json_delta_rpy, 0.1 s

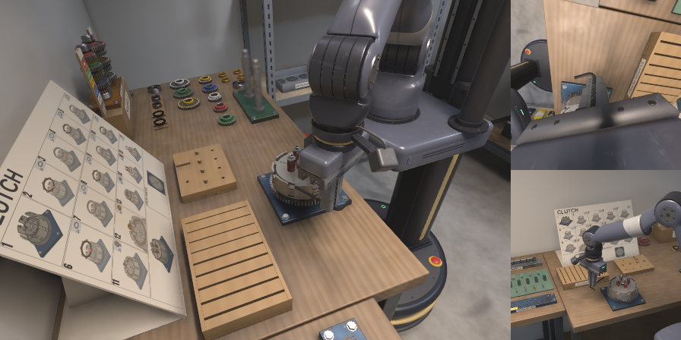R 433 322 982, 0 1 -100, 90 44 1, 5. Base. Camera 635 631 1344, -20 -75 -63, -95 31 -8

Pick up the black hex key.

{"arm": {"position": {"x": 7.1, "y": -5.8, "z": 5.9}, "rotation": {"roll": 0.1, "pitch": 0.1, "yaw": -8.5}, "grip": 0.00}}
